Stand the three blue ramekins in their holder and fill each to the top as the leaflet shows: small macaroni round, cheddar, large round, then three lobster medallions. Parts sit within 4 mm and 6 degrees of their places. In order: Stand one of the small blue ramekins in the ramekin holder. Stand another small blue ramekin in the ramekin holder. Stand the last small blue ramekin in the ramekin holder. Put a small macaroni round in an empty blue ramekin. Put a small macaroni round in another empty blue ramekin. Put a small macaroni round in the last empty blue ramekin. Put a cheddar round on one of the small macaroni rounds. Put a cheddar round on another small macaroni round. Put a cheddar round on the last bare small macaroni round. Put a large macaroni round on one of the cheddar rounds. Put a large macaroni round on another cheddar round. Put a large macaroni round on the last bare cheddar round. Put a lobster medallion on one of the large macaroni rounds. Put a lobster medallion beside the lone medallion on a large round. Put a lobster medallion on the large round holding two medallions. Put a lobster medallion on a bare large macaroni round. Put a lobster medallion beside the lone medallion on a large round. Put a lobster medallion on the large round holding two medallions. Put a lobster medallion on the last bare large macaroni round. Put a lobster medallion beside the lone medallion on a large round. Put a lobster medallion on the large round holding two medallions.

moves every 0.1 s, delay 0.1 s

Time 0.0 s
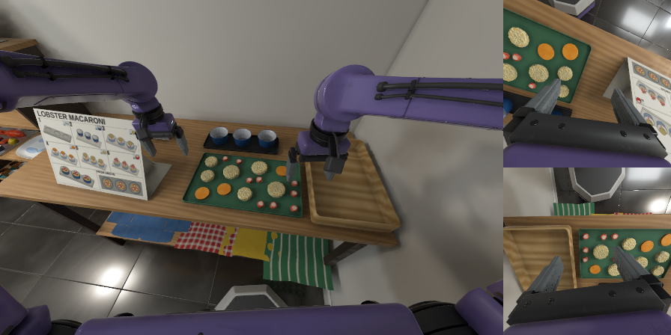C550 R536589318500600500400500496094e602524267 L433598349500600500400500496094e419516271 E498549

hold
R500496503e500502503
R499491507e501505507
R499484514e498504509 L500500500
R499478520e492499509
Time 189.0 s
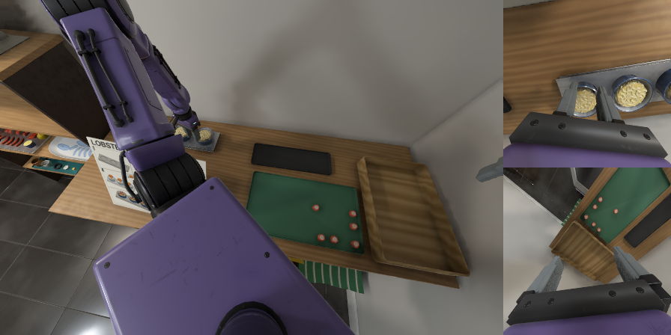C561 R604564272500600500434500575094e591517190 L438653374500600500416500555037e443524334 E549560

L556500467500512500500
L556500467500513499500
L556500467499513499500
L557500468499513499500
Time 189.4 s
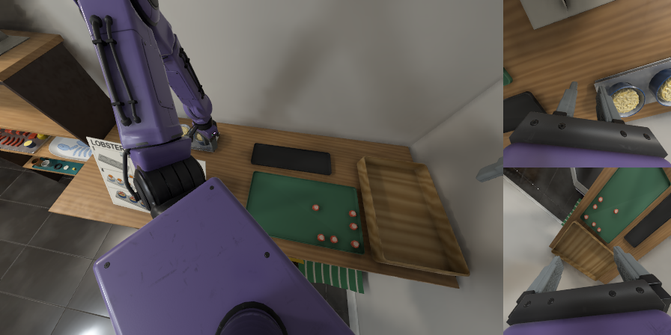C561 R604564272500600500434500575094e591517190 L456653364500600500425499566037e454520333 E549560

L557500468500513500500
L557500467500512499500
L557500467500512499500
L557499468499512499500
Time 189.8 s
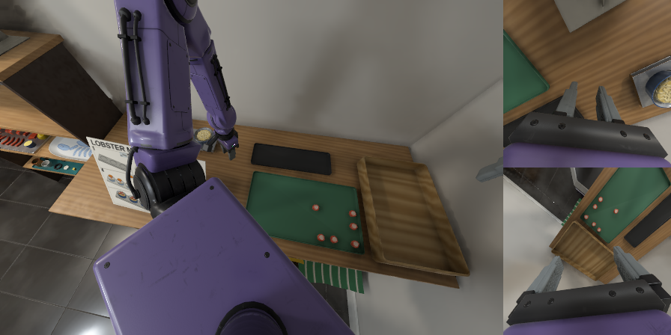C561 R604564272500600500434500575094e591517190 L480653350500600500438499578037e474517329 E549560

L557499468499513499500
L557500468500513499500
L558500468500513499500
L558500467500512499500
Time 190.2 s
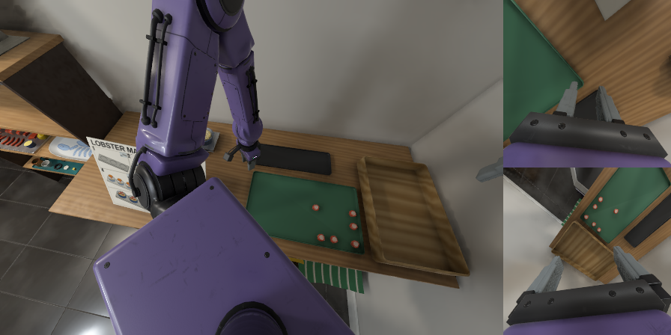C561 R604564272500600500434500575094e591517190 L498653339499600500450500587037e486517323 E549560

L558499467499512499500
L558499467499512499500
L558499469499513499500
L558500468500513499500
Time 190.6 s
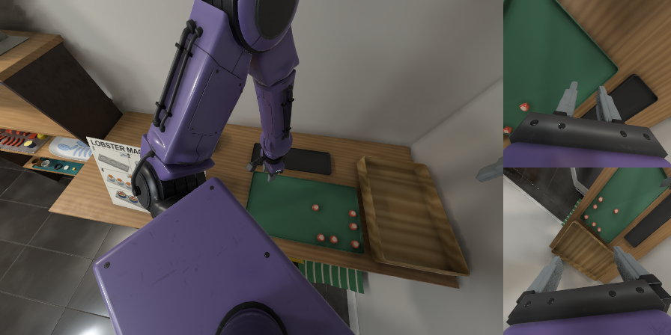C561 R604564272500600500434500575094e591517190 L522653325499600500466500594037e502518311 E549560

L559500468500513499500
L559500468500513499500
L559501468499512499500
L557506468499512499500e523519487
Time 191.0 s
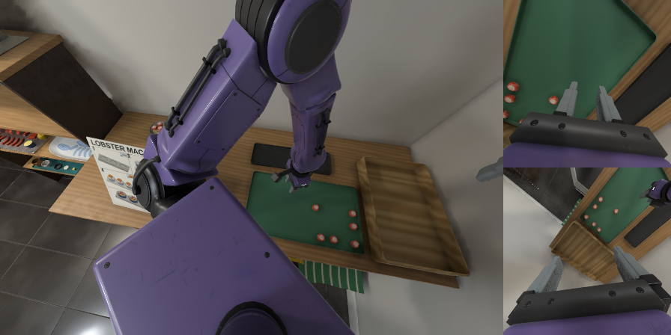C561 R604564273500600500434500575094e591517190 L543654313499600500483499598037e512523302 E549560

L555512470499512499500e524525495
L546519475500511499500e523529503
L536524481500508499500e521531507
L522525489500505499500e516528509
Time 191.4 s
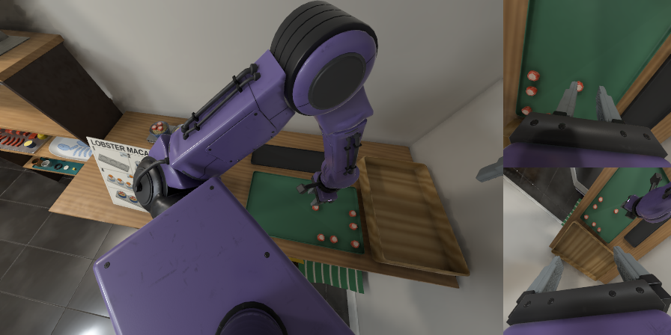C561 R604564273500600500434500575094e591517190 L562659303499600500497500600037e520533301 E549560

L511522495e510522509
L504514500e505513507
L501506501
hold
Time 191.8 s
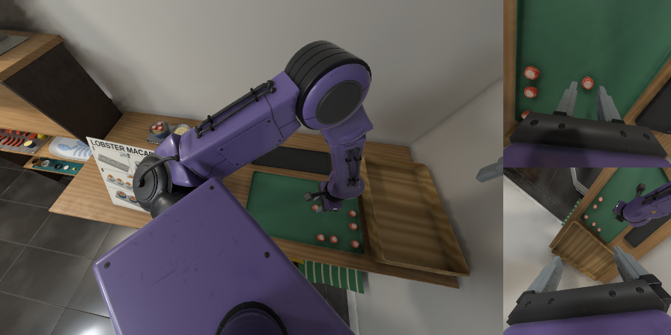C561 R604564272500600500434500575094e591517190 L566666300500600500500500600037e523539303 E549560

hold
hold
L499505500
L499511500e504509503
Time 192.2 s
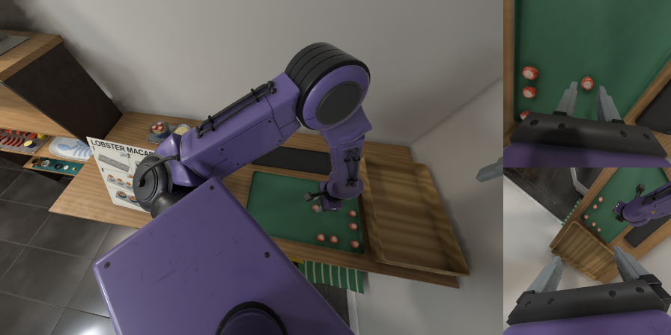C561 R604564273500600500434500575094e591517190 L566666301500600500500500600037e523539304 E549560

L498515499e505512504
L499515500e505513504
L499513500e504511504
L500510500e502509505
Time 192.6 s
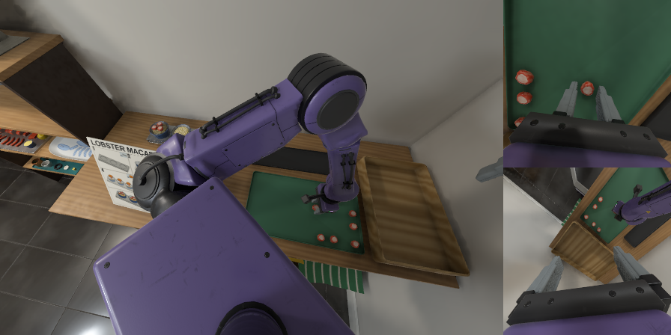C561 R604564272500600500434500575094e591517190 L565671300500600500500500600037e525543305 E549560

L500506500e501506505
Le500503504
hold
hold
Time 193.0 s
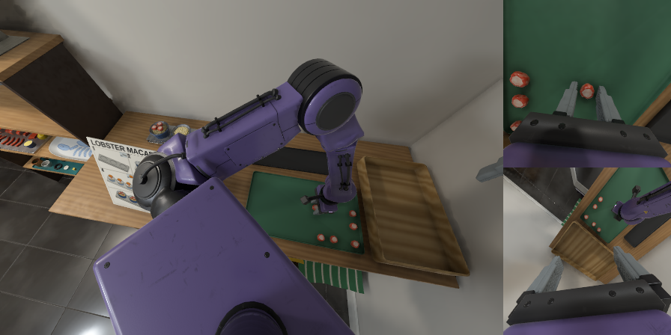C561 R604564272500600500434500575094e591517190 L565674300500600500500500600037e525545307 E549560

hold
L499500500500500500482
hold
hold
